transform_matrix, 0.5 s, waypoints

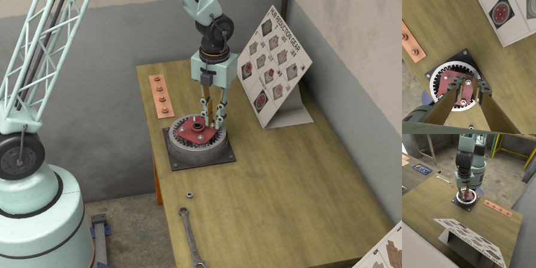R 210 -581 897, 0 0 -100, -64 -77 0, 22. Camera -1043 -289 1938, 74 -15 -65, -21 -98 -1
matrix: 0.771 -0.637 -0.004 0.210 -0.637 -0.771 0.001 -0.581 -0.004 0.002 -1.000 0.897; gripper: 0.022

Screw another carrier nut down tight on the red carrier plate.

matrix: 0.997 -0.079 -0.004 0.210 -0.079 -0.997 -0.002 -0.576 -0.004 0.003 -1.000 0.897
